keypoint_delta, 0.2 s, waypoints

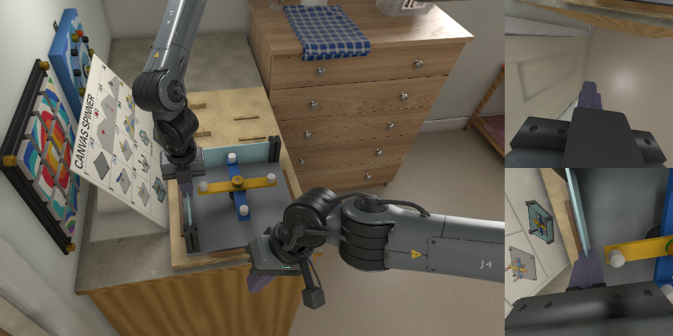R -133 679 530, 0 100 0, 98 0 19, 3. L 28 607 266, -37 93 -7, 91 37 18, 0. Base. Camera 1572, 3 74 67, 100 -4 0

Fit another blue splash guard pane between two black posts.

R500499500487500497513500502 L500500500 B500500500
